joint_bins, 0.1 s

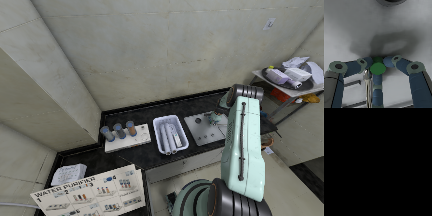R joints 39 64 76 5 31 6, 463 -397 23, 7 -8 -99, 66 -75 10, 22, tips 0 -19 145, 17 9 146, -17 9 146. Torso joints 306. Base. Head -16 48. Camera 46 189 827, 65 -18 -74, -27 -96 0

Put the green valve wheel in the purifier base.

128 125 130 128 129 128 13 128 128 128 128 128 128 128 128 128 128 128 128 128 128 128
